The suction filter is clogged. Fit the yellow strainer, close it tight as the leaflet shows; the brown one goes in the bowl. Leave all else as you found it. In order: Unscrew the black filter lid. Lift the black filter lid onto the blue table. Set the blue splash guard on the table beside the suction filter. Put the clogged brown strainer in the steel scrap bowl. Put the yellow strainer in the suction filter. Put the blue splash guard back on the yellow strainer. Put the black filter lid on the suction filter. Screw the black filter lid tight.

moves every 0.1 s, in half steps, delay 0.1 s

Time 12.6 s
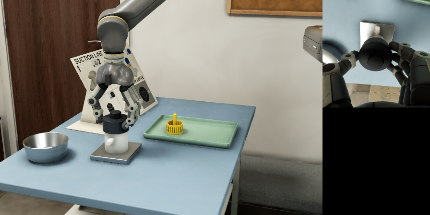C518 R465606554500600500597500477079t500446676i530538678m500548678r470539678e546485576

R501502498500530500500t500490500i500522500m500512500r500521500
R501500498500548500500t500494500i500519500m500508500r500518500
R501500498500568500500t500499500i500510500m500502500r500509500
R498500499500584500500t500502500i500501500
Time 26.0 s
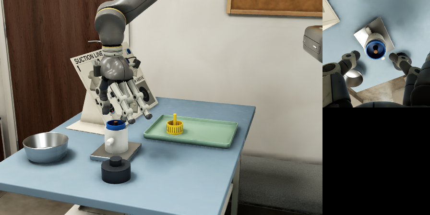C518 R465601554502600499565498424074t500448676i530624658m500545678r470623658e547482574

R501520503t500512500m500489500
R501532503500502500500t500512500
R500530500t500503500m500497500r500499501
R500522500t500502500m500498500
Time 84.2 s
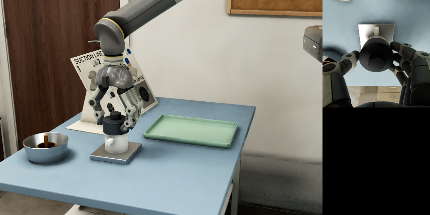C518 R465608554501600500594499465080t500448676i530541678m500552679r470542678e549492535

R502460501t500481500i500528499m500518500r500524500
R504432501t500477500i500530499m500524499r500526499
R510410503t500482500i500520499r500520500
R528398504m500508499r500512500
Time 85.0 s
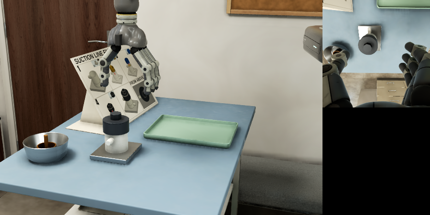C518 R476577556499600500594501465132t500422676i530576678m500577678r470576678e561467531

R532480497
R517492499
hold
hold
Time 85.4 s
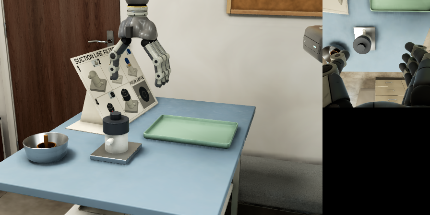C518 R482572555500600500594500465132t500421676i530576678m500577678r470576678e567459529

hold
hold
hold
hold
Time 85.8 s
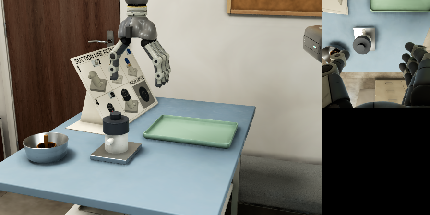C518 R482573555500600500594500465133t500421676i530576678m500577678r470576678e566459529

hold
hold
hold
hold
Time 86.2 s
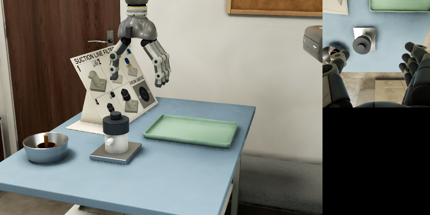C518 R482573555500600500594500465133t500421676i530576678m500577678r470576678e566459529

hold
hold
hold
hold
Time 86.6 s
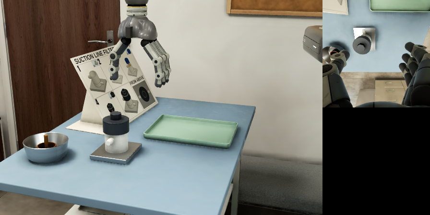C518 R482573555500600500594500465133t500421676i530576678m500577678r470576678e566459529

done
